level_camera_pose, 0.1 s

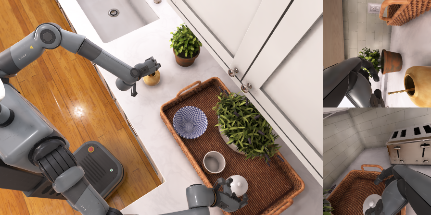R 304 971 68, 53 63 56, 60 18 -78, 40, tips 17 8 124, 27 84 125, 6 43 74, -13 41 66. L -52 1025 689, 0 61 79, -94 27 -21, 8, tips 18 -29 107, 25 -64 109, 6 -44 75, -13 -41 66. Camera 1172, 1 92 40, 100 -1 0
R576743267553563556560518422040t500500500i500500500m500500500r500500500 L487756422500561579406527479008t500500500i500500500m500500500r500500500

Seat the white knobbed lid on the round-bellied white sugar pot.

R571738268553564556560519422040t500499500i501500500 L487756422500561579406527479009t500501501
